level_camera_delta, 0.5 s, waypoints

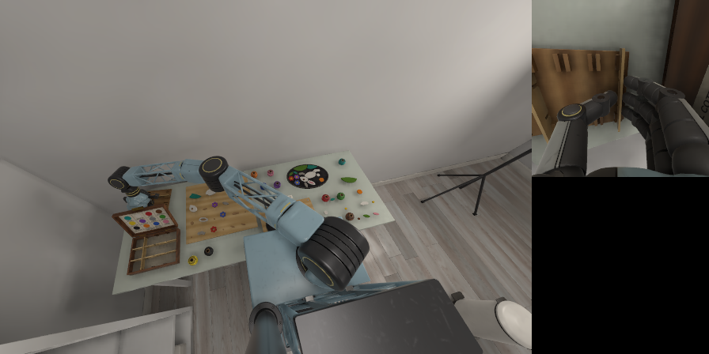R -647 951 359, 3 96 -28, 11 -28 -95, 7, tips 0 -17 176, 30 14 178, 0 13 179, -30 13 178. Base. Head -12 57. Camera 988, 0 84 54, 100 0 0

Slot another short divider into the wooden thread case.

R500500500500500500493t500523490i500486495m500485494r500485494 B500500500
